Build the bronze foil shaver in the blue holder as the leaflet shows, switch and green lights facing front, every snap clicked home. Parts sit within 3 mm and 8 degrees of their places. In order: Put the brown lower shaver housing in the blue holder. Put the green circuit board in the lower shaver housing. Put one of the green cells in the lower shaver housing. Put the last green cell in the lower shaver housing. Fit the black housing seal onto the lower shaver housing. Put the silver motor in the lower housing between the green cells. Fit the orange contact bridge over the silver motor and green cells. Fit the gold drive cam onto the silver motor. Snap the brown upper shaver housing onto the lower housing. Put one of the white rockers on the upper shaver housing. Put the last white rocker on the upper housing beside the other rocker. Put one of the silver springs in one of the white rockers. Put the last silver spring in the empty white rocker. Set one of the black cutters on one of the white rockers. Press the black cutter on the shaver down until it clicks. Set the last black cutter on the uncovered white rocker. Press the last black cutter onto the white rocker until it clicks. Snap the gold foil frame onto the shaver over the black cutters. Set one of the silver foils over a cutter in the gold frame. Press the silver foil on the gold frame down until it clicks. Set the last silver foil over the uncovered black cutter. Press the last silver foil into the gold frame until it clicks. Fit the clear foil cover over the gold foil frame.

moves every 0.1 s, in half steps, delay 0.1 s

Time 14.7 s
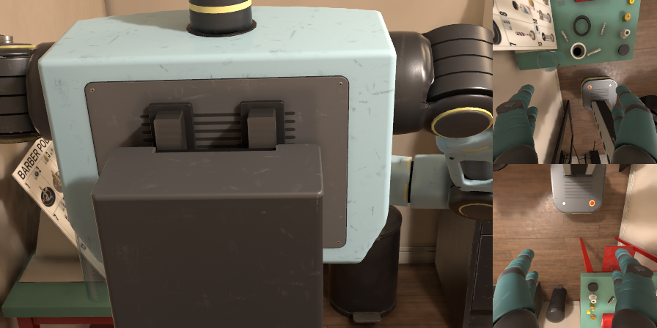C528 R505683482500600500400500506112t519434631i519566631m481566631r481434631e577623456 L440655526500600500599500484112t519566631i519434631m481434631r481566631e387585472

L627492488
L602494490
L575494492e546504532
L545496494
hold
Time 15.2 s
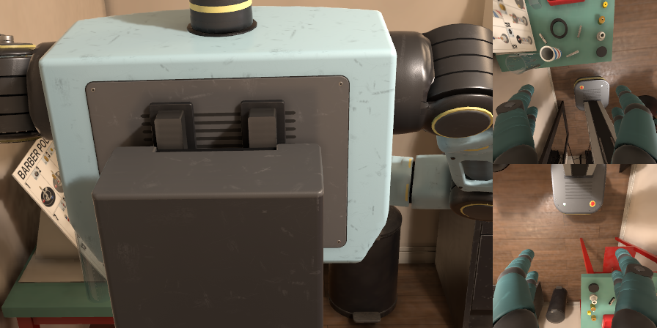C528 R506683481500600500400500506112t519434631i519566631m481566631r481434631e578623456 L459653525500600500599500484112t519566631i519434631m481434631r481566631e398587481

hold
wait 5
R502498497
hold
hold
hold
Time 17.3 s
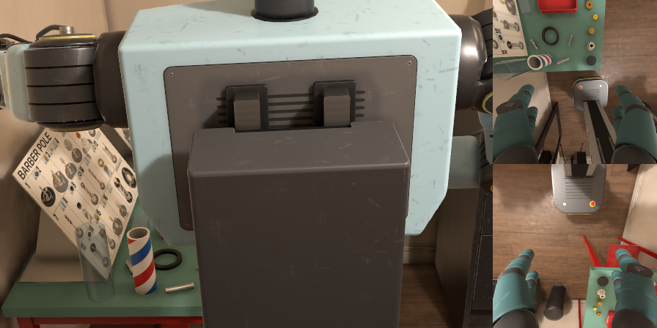C528 R520683492500600500400500499112t519434631i519566631m481566631r481434631e593623472 L471653532500600500600500491112t519566631i519434631m481434631r481566631e412587485

B532449527
B534445529
B536442530
B538440531
B539438532
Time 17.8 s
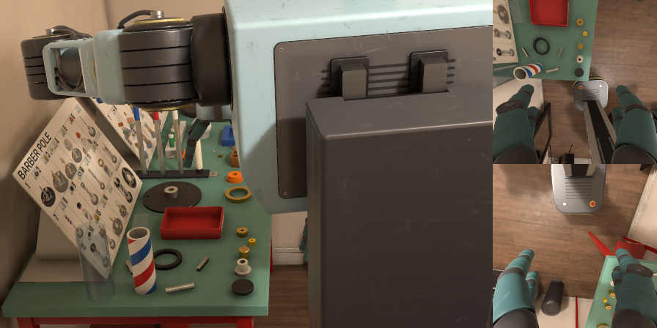C528 R538683510500600500401500489112t519434631i519566631m481566631r481434631e613623497 L486653545500600500600500501112t519566631i519434631m481434631r481566631e432587492

B540436534
B541435534
B541435534
B541435534
B541435535
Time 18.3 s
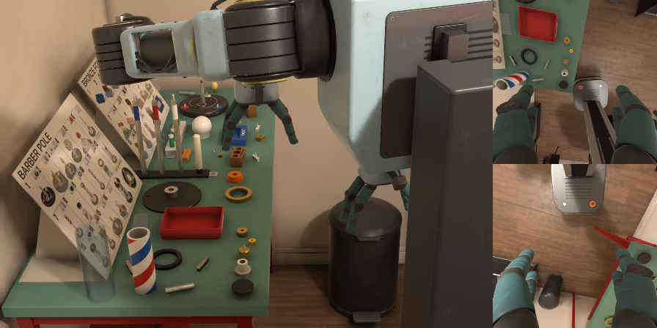C528 R559683535500600500403500478112t519434631i519566631m481566631r481434631e635623531 L503653563500600500599500513112t519566631i519434631m481434631r481566631e456587504

B541436534
B540437533
B538439532
B537441531
B535444530
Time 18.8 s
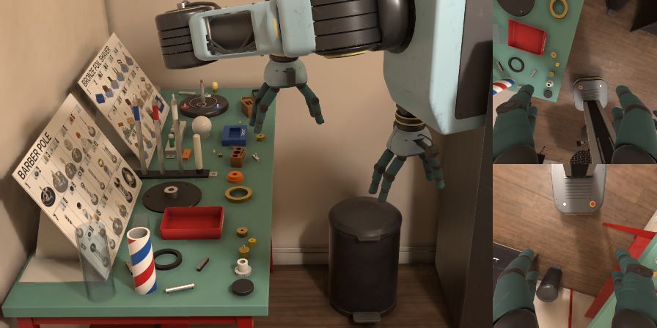C528 R578683564500600500406500465112t519434631i519566631m481566631r481434631e655623573 L518654585500600500597500526112t519566631i519434631m481434631r481566631e481587521

B533447528
B531451526
B529454524
B526458522
B522463520
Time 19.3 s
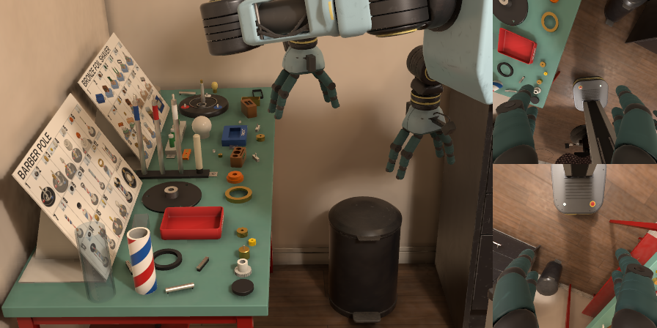C528 R588683585500600500410500457112t519434631i519566631m481566631r481434631e663623597 L527653601500600500594500534112t519566631i519434631m481434631r481566631e494587532

B519468517
B516473514
B513478511
B510484508
B507489506
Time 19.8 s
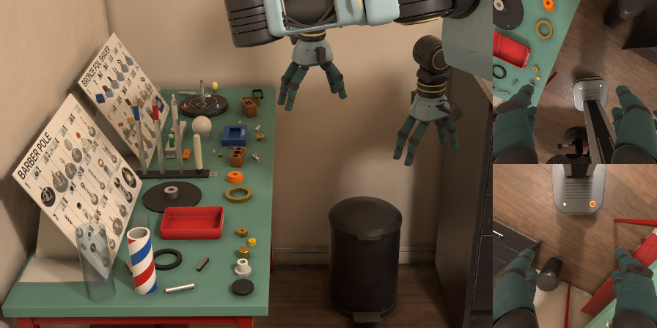C528 R594683600500600500413500451112t519434631i519566631m481566631r481434631e668623617 L532653612500600500592500540112t519566631i519434631m481434631r481566631e503587541

hold
B503499502
B506500503
B511498507
B517497511
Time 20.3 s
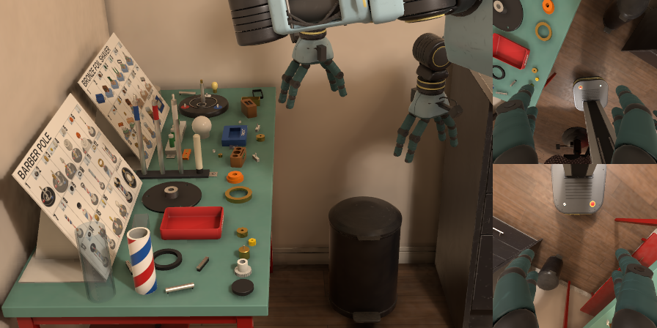C528 R594683602500600500413500450112t519434631i519566631m481566631r481434631e668623620 L532653613500600500591500541112t519566631i519434631m481434631r481566631e503587543

B523496515
B529496517
B533495520
B537495523
B542494527
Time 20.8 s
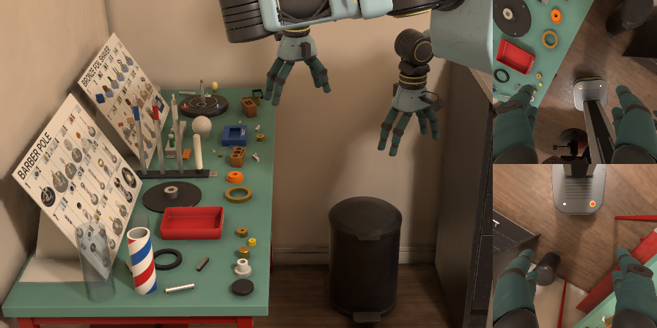C528 R584683614500600500416500445112t519434631i519566631m481566631r481434631e655623638 L521654621500600500589500546112t519566631i519434631m481434631r481566631e497587550

B546494529
B549493531
B552493532
B555493534
B557493535
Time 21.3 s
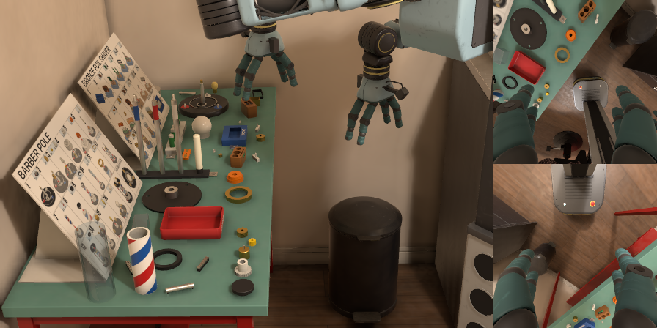C528 R565683632500600500423500436112t519434631i519566631m481566631r481434631e632623665 L502653632500600500583500556112t519566631i519434631m481434631r481566631e485587559

B559492536
B560492537
B560492538
B560493538
B560493537
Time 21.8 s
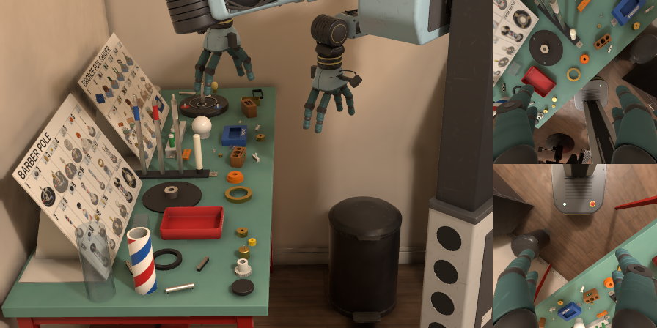C528 R540683651500600500432500427112t519434631i519566631m481566631r481434631e601623693 L477654643500600500575500566112t519566631i519434631m481434631r481566631e470587568

B559492536
B557492536
B555493535
B553493533
B550493531
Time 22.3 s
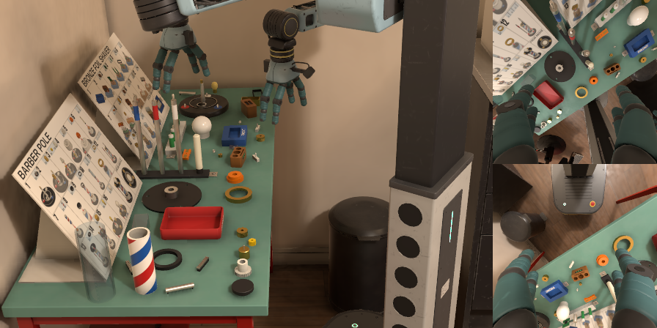C528 R512683666500600500442500418112t519434631i519566631m481566631r481434631e569623715 L451653650500600500566500575112t519566631i519434631m481434631r481566631e454587575

B546494529
B542494526
B538495523
B534495521
B529496518
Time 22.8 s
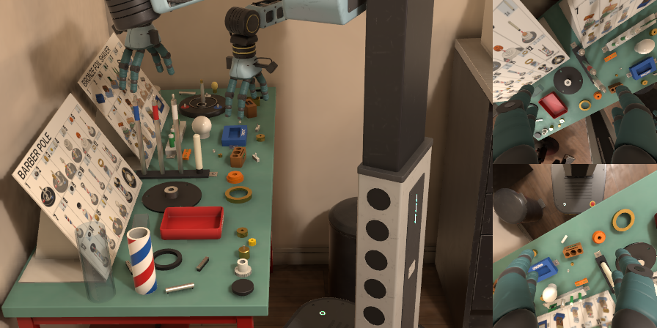C528 R493683675500600500450500414112t519434631i519566631m481566631r481434631e548623727 L433654653500600500559500581112t519566631i519434631m481434631r481566631e444587578

B523496515
B518497511
B513498508
B507499504
hold
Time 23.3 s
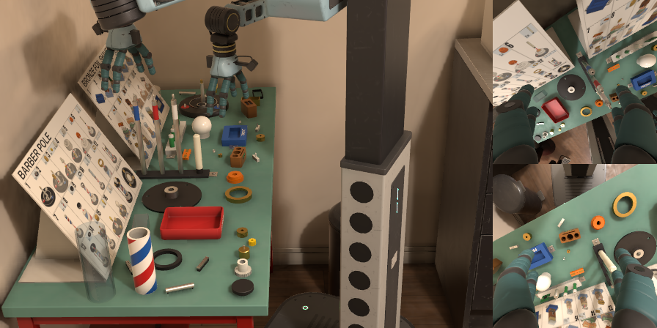C528 R481683679500600500454500411112t519434631i519566631m481566631r481434631e533623734 L423654655500600500554500584112t519566631i519434631m481434631r481566631e438587580

hold
hold
R502504501 L502504501
R499516502e498514499 L499516502e499516504
R500528500e498530499 L500530500e501530503
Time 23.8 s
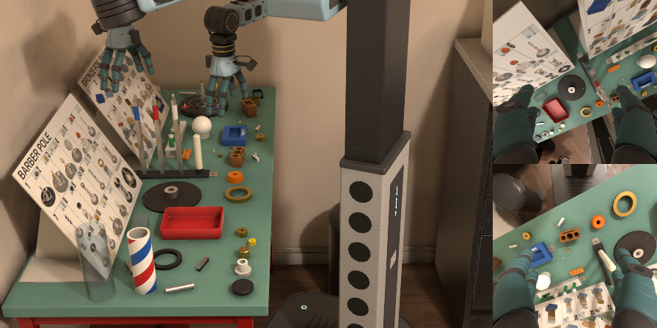C528 R481683679500600500454500411112t519434631i519566631m481566631r481434631e533623734 L423654654500600500554500584112t519566631i519434631m481434631r481566631e438588580

R503544499e498546499 L503542499e499546502
R503556499e500554500 L503554499e499556502
R503568499e501558498 L503566499e501562503
R502566501e501558498 L503566499e501562503
R502562501e499558497 L503562499e501560503
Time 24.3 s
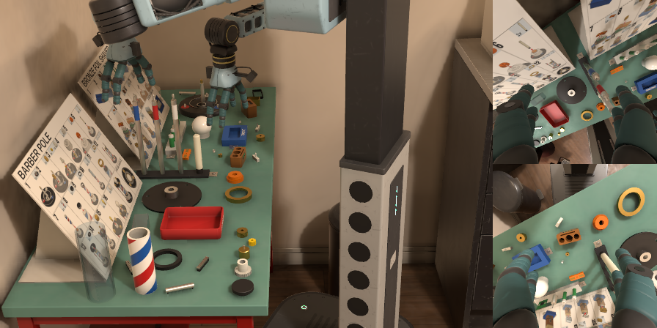C528 R481693679500600500454500411112t519434631i519566631m481566631r481434631e533634734 L423664654500600500554500584112t519566631i519434631m481434631r481566631e438598580

R502556501e500556500 L503558499e501558503
R503554499e499556502 L503554499e499556502
R503554499e497558501 L502564497r500491504e499560504
R500556500e497560501 L499570497r500482509e500562507
R497558501e500560500 L498576496r500471515e499564509
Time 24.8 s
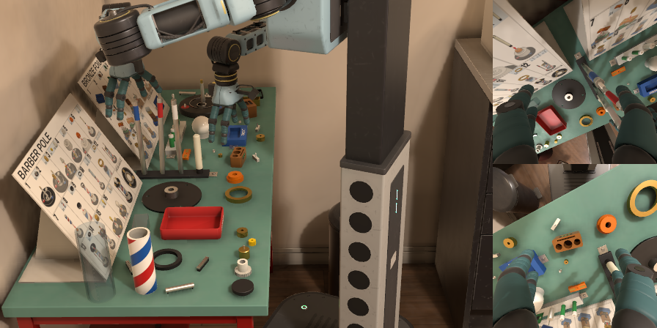C528 R482704679500600500454500411112t519434631i519566631m481566631r481434631e533642734 L423672655502600503555496584112t519566631i519434631m481434631r481588618e438606579

R497560501e500558500 L499578494r500464519e500564512
R500556500e500556500 L501560498r500487506e499556509
R506554499e500556500 L506552499r500501500e499554504
R506554499e500556500 L506552499e499556504
R503556499e498556499 L503554499r500505498e499558504
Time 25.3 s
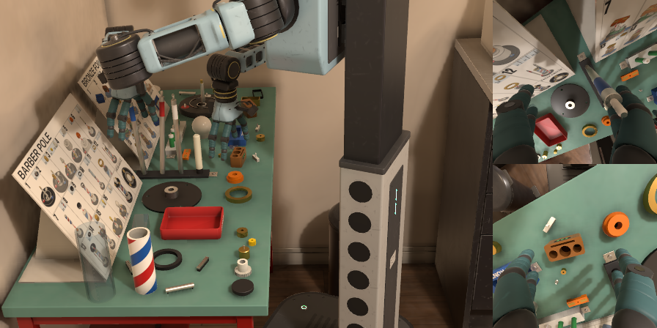C528 R481716679500600500454500411112t519434631i519566631m481566631r481434631e534656734 L423687654501600500554499584112t519566631i519434631m481434631r481562633e438621580

R500556500e498556499 L500554500e501556503
R500554500e497556501 L500554500e499556502
R502550501e499556502 L503550499e499556502
R503544499e498554503 L504544501e499554502
R504540501e497544501 L503532499e499542502
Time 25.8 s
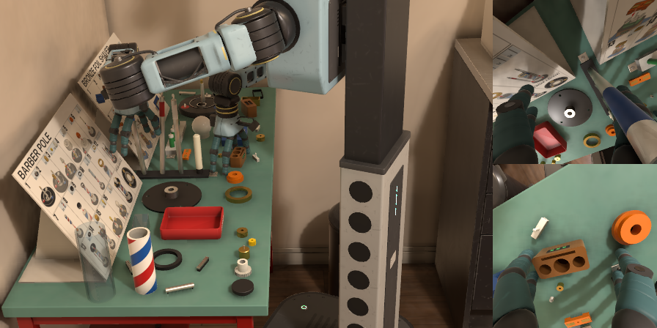C528 R481725679500600500454499411112t519434631i519566631m481567630r481434631e534665734 L423697654500600500554500584112t519566631i519434631m481434631r481566631e438630580

Rm500496502 L500520500
hold
Rm500495503
Rt500502501m500494503
hold
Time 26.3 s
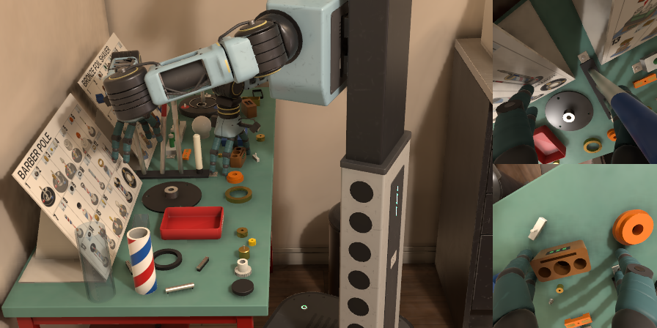C528 R481726679497600498454497411112t519432630i519566631m481569630r481433631e534669736 L423701654500600500554500584112t519566631i519434631m481434631r481565631e438635580

R498500499500500500500t500503501m500493503r500502501
Rm500492503 Lr500502499
Rt500504502m500492503
Rm500493503r500503501
R502504501
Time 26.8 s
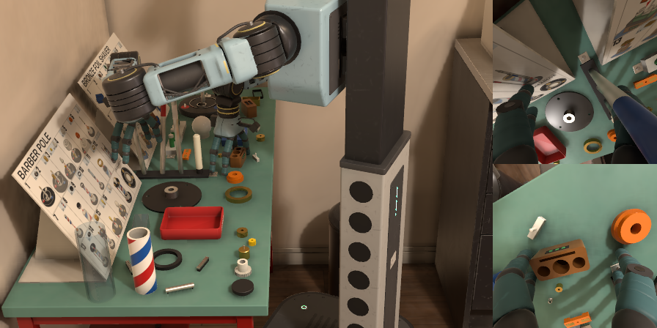C528 R480726679497600498454497411112t519433631i519566631m481566631r481433631e534670736 L423701654500600500554500584112t519566631i519434631m481434631r481566631e438635580

R502504501r500503501
Rt500504501m500494502r500503501
R502502501 L500496500
R502494501 L500488500
R502482501 L500480500
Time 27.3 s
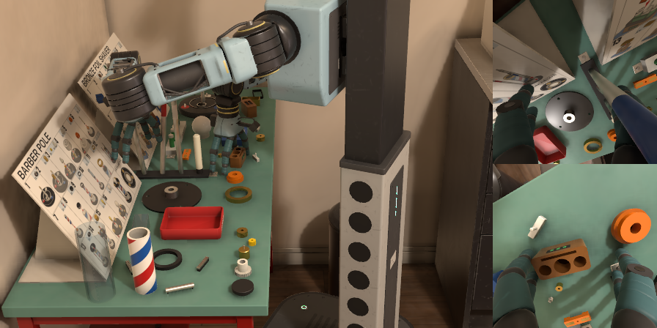C528 R480725679497600498454497411112t519435631i519566631m481565632r481435631e534669736 L423701654500600500554500584112t519566631i519434631m481434631r481566631e438635580

R503466499501500498500t499502501r500500501 L503474499r500501500
R501450498502500497500t500499500m500502499r500499500 L503468499r500500501
R501438498t500497499m500504498r500498499 L503458499r500499500
R500434500503500495500m500505498 L503446499r500499500
R500438500 L503432499
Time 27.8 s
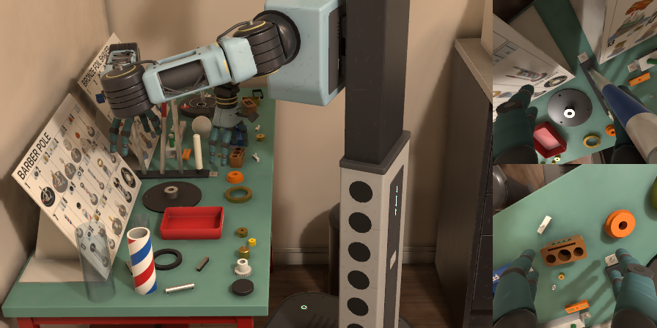C528 R480716679499600499454499411112t519435631i519566631m481564632r481435631e531668736 L423693654500600500555500584112t519566631i519434631m481434631r481566631e437632579

R500448500 L503420499
L503412499
R503484499501500498500 L503408499
L503408499e494458506
L503408499e495460508
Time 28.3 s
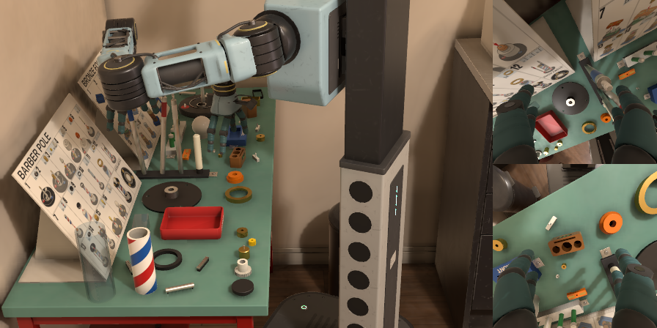C528 R480709679500600500454500411112t519434631i519566631m481566631r481434631e529667736 L423677654500600500554500584112t519566631i519434631m481434631r481566631e436626579

L502408501e496458507
L502412501e496464509
L503426499e498474511
L503444499e497480508
L503466499
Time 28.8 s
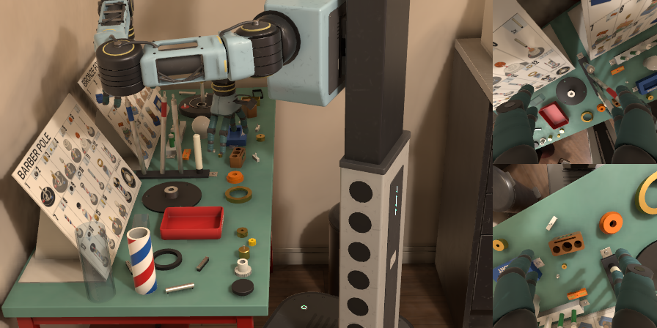C528 R480709679501600500454500411112t519434631i519566631m481566631r481434631e529666736 L423661654500600500555500584112t519566631i519434631m481434631r481566631e436620580

hold
hold
hold
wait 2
R506500502500522500500t500502500i500498500m500498500r500503500
R509502501502546501500t500512500i500488500m500488500r500513500
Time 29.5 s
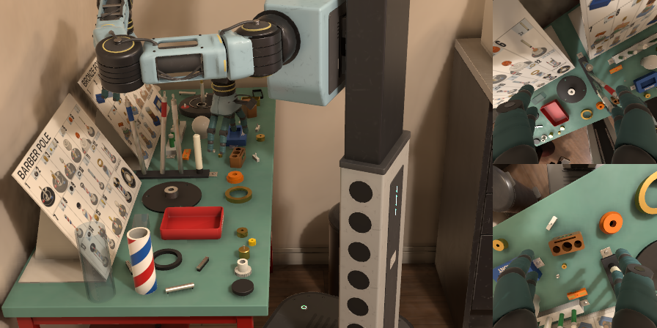C528 R480709679501600500452500412112t519435631i519565631m481565631r481435631e529667736 L423659654500600500554500584112t519566631i519434631m481434631r481566631e436619580

R515506503502578501500t500512500
R519512503500602500500t500511500i500489500m500489500r500512500
R523516505499618502500t500511500i500490500m500490500r500511500
R524520506501626503500t500511500i500489500m500489500r500512500
R523520505502620501500t500511500i500489500m500489500r500512500
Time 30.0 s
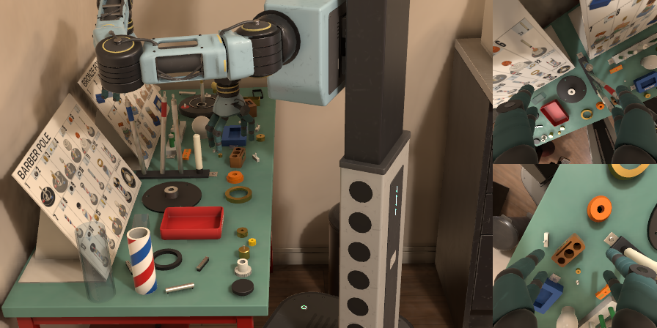C528 R483711679500600500412500452083t519451631i519551632m481550632r481451631e534671734 L423659654500600500554500584112t519566631i519434631m481434631r481566631e436619580

R520518506502608501500t500511500i500490500m500490500r500511500
R517514504500584500500t500511500i500490500m500489500r500512500
R512510503502562501500t500511500i500489500m500489500r500512500
R509506501502536501500t500505500i500489500m500489500r500510500
Rt500505500i500495500m500495500r500505500
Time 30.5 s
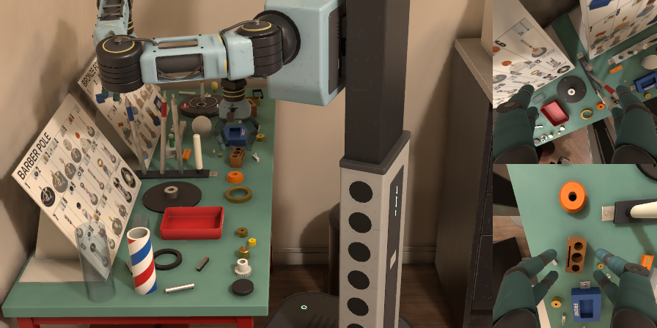C528 R486715681500600500401500516048t519469631i519534632m481533632r481469631e543677729 L423659654500600500554500584112t519566631i519434631m481434631r481566631e436619580

R503500499i500494500m500495500r500503500
R501500498499502502500t500505499i500494499m500493499r500507499
Rt500512497i500482495m500481495r500519495
Rt500501500i500499500m500499500r500500499
R503498499500500500500r500495501
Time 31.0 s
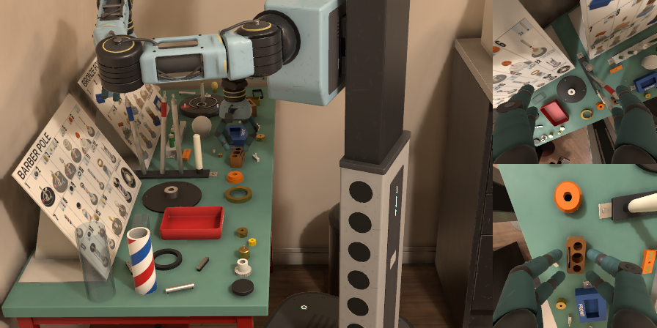C528 R486715680500600500402499519026t519478630i519521629m481520629r481482629e543678728 L423659654500600500554500584112t519566631i519434631m481434631r481566631e436619580

Rt500494501
hold
Rt500499500i500501500
R502500501
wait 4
R499514494500504500500
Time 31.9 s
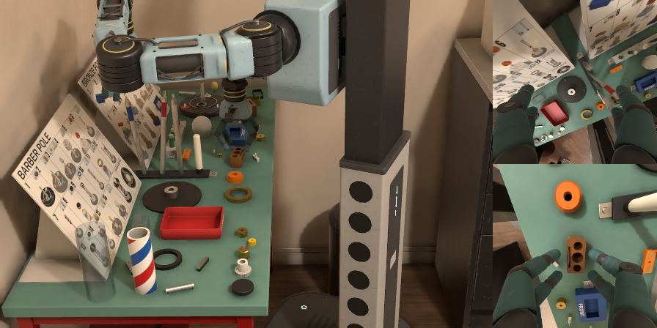C528 R486715680500600500402500519038t519472631i519527631m481528631r481473631e543678728 L423659654500600500554500584112t519566631i519434631m481434631r481566631e436619580

R495528490500506500500
R496538488500506500500
R498538492
R501526498
R502514501
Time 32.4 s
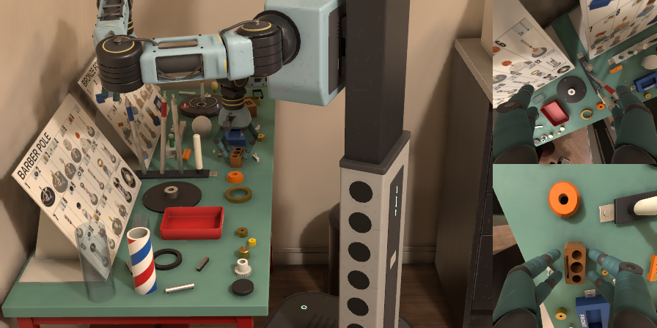C528 R485720679500600500402500522038t519472631i519527631m481528631r481473631e543679727 L423659654500600500554500584112t519566631i519434631m481434631r481566631e436619580

hold
hold
hold
Rt500505500i500495500m500494500r500505500
hold
Rt500505500i500495500r500506500
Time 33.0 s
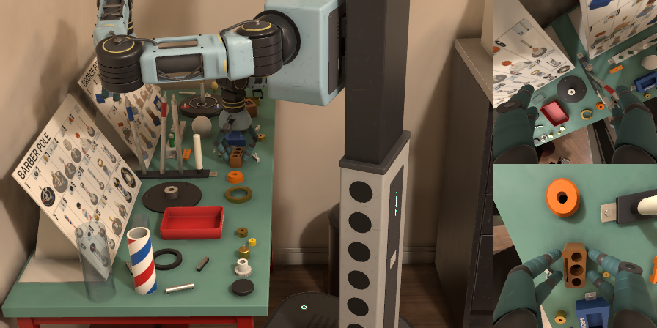C528 R485721679500600500402500522034t519475631i519525631m481525632r481475631e544679727 L423659654500600500554500584112t519566631i519434631m481434631r481566631e436619580

Rt500504499i500493498m500493498r500507498
Rt500513496i500480493m500480493r500520493
Rt500520492i500468486m500468485r500531486
Ri500471486m500470486
Rt500517494i500474488m500473488r500527488
R503498499t500515495i500476490m500475490r500525490
R503488499t500514495i500477490m500477490r500523490
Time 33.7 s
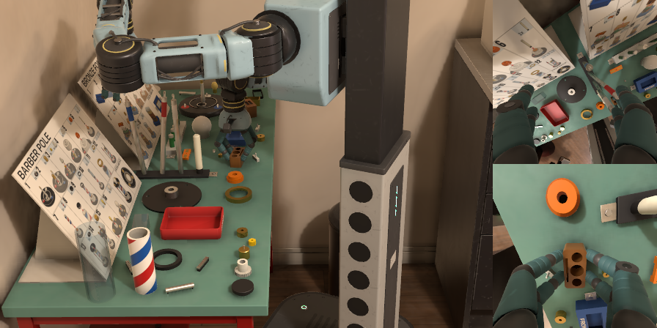C528 R485721679500600500402500522026t519479630i519521631m481521631r481479631e544679727 L423659654500600500554500584112t519566631i519434631m481434631r481566631e436619580

R503476499t500513495i500478491m500477491r500522491
R501468498m500478491
R500468500
R502478501t500514495i500477490m500476490r500523490
Rt500516495i500475490m500475489r500525489
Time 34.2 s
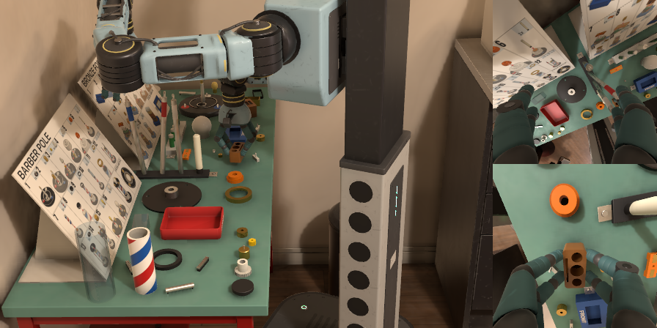C528 R485717679500600500402500522026t519479630i519521631m481521631r481479631e543679727 L423659654500600500554500584112t519566631i519434631m481434631r481566631e436619580

R503494499i500474489m500474489r500526489
Rt500516494m500474488
Ri500475489
Rt500515495i500476490m500475489r500525489
R502498511
R501496532500496500500
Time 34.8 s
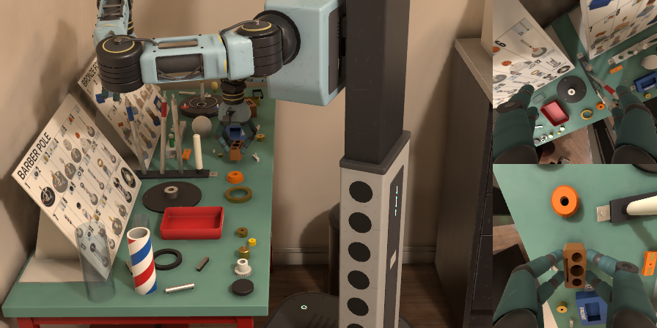C528 R485716679500600500402500522026t519479630i519521631m481521631r481479631e543678727 L423659654500600500554500584112t519566631i519434631m481434631r481566631e436619580

R499492564500492500500
R497488596500486500500
R496486619500484500500
R496488631500482500500
R497492629500484500500
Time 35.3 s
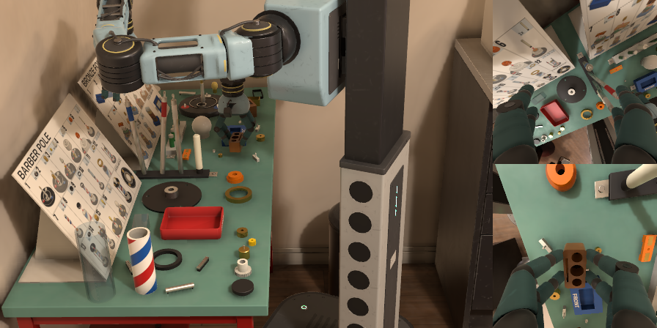C528 R485714694500600500401500515026t519479630i519521631m481521631r481479631e548673737 L423659654500600500554500584112t519566631i519434631m481434631r481566631e436619580

R497496618500484500500e534452561
R499500597500486500500
R500502574502490501500
R499502549502494501500
hold
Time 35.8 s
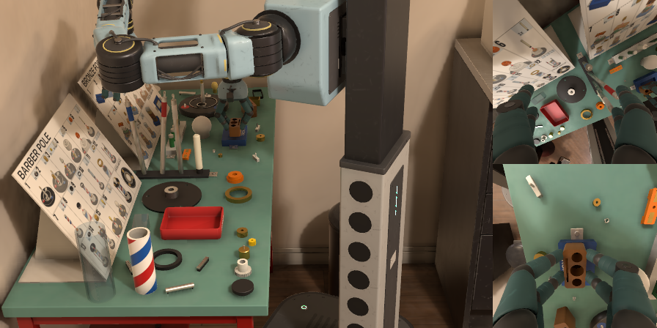C528 R484714714500600499400500506026t519479630i519521631m481521631r481479631e553666746 L423659654500600500554500584112t519566631i519434631m481434631r481566631e436619580

R501500510
hold
hold
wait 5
R498506499
R498512499
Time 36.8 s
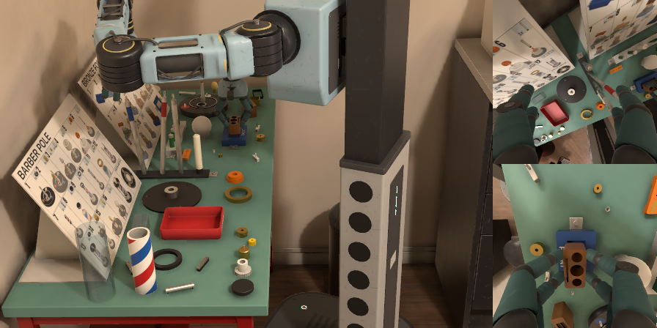C528 R484714717500600500400500504026t519479630i519521631m481521631r481479631e554665747 L423659654500600500554500584112t519566631i519434631m481434631r481566631e436619580

R498512499
hold
R501504498
R501504498
R501506498
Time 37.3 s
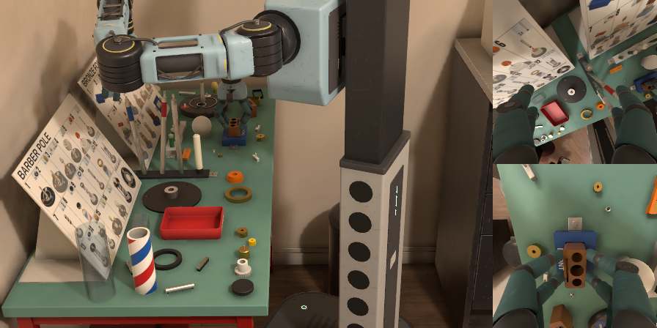C528 R483716717500600500400500504026t519479630i519521631m481521631r481479631e554666746 L423659654500600500554500584112t519566631i519434631m481434631r481566631e436619580

R501506498
hold
hold
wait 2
R502508501
R502518501
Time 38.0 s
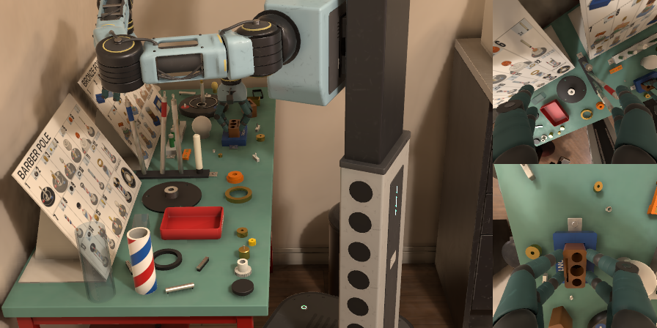C528 R483717717500600500400500504026t519479630i519521631m481521631r481479631e554666746 L423659654500600500554500584112t519566631i519434631m481434631r481566631e436619580

R503522499
R501522498
R501518498
R501520498
hold
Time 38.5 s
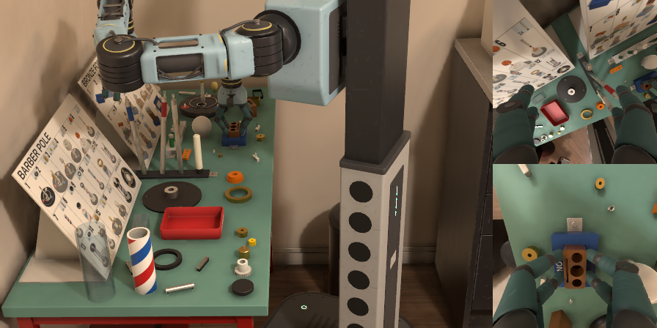C528 R483720717499600500400499505026t519479630i519521631m481521631r481479630e554666746 L423659654500600500554500584112t519566631i519434631m481434631r481566631e436619580

Rt500516494i500474488m500474488r500526489
R503518499t500517493i500473487m500472487r500527488
Rt500518493i500472487m500471487r500529487
Rt500520492i500469485m500469484r500532485
Rt500523490i500466482m500466481r500535482
R503514499i500465481m500465480r500536481
R503506499
R503500499t500524490i500464481m500464480
R503496499
